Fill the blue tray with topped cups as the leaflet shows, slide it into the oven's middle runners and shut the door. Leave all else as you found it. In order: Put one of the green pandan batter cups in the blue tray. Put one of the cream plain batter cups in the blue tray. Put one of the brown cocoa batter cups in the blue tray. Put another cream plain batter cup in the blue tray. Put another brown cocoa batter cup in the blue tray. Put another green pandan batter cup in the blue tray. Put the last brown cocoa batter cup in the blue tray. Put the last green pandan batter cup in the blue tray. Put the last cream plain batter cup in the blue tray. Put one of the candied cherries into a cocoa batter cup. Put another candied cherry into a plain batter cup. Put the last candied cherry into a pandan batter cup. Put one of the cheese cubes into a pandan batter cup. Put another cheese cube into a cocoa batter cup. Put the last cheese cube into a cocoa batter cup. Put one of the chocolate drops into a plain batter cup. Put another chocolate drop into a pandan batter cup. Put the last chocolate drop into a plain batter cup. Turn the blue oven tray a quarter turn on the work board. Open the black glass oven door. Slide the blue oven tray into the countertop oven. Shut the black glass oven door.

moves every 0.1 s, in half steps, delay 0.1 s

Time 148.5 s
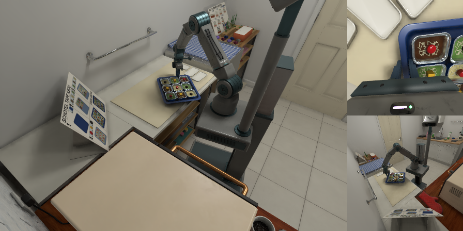C544 R520709584500600499516499401019e541586528

R560500471502538499500
R558500467502538499500
R557500463502536499500
R556502461502536499500
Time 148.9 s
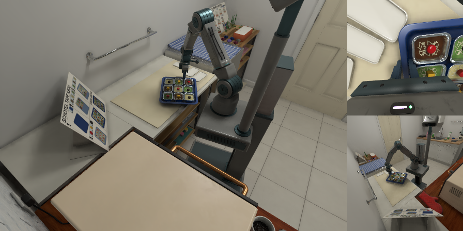C544 R533709577499600499489499401019e546581525

R555502458501536497500
R554502454499536498500
R555502451499536498500
R552502448501536497500
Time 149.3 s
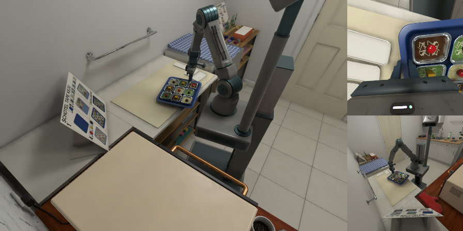C544 R544709568498600499463498407019e550576521

R546502450501534497500
R539502455499532498500
R531502466499524498500
R519502476499518498515e508494493
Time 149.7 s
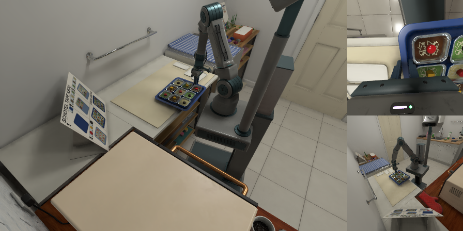C544 R553709558498600499444498417019e554573517

R511502490499510498506e504498499
Re498500501
R501500502501500497500
hold
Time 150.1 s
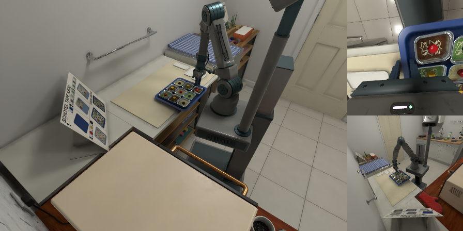C544 R554709557499600499441499420025e554572517

hold
hold
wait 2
R501476502
R501452502500498500500
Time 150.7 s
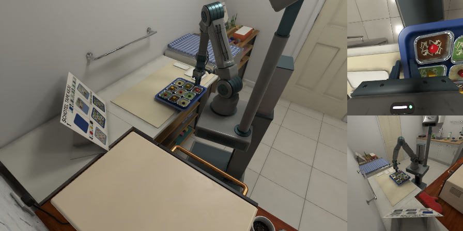C544 R554709557499600499441499420025e554572515

R498450501500488500500
R497464503500474500500
R496476506500456500500
R495480504500442500500
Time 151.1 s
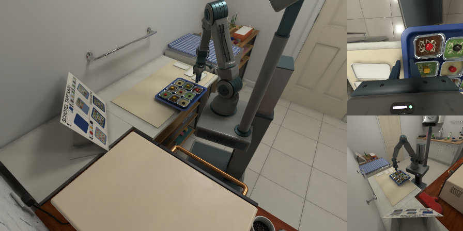C544 R554699558499600500457499410025e558567509

R491478505500430500500
R491476505500424500500
R491478505500424500500
R493480505499428498500
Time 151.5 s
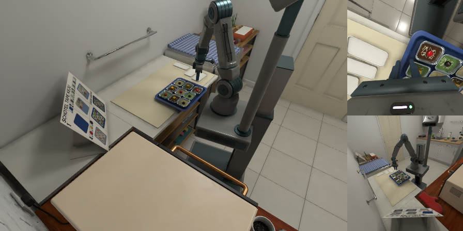C544 R552694559499600500510500400025e563565507

R493482505500438500500
R493484505500446500500
R494486502500456500500
R495490504500464500500
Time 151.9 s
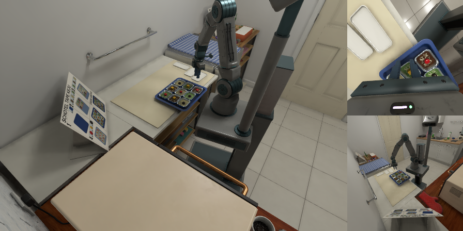C544 R551691559500600500546500411025e566564506

R497492503500474500500
R498494501500484500500
R498496501500492500500
hold
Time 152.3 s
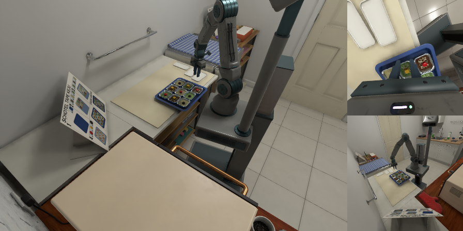C544 R550689560500600500561500421025e566564505

R500500500
hold
hold
B495500505
B485500513
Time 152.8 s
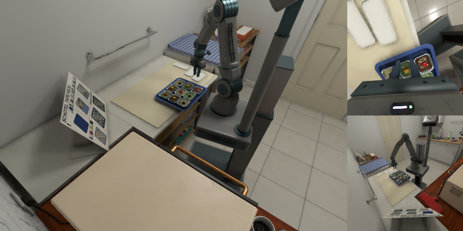C544 R550689560500600500561500421025e567564505

B474499523
B464499531
B456498538
R500500500 B448498544
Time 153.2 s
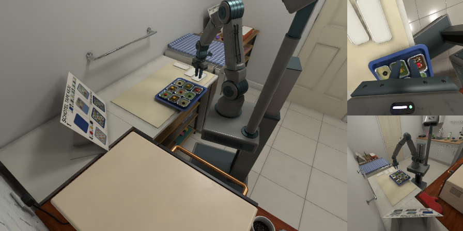C544 R555689552500600500567500426025e577564497

B441497551
R500500498500498500500 B436497555
B433496558
B432496559
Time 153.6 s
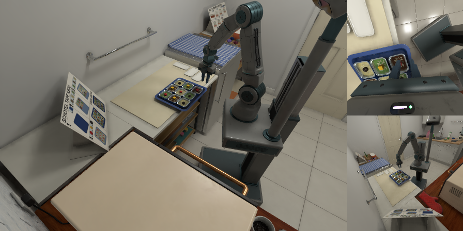C544 R567689535500600500578500438025e599564485

B432496559
B434496557
B437497554
B443497549
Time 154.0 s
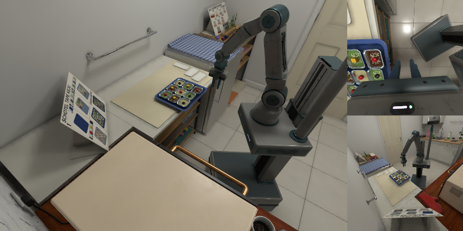C544 R584689520500600500588500453025e624564476

R500500502 B450498543
B457498537
B466499528
B476499520
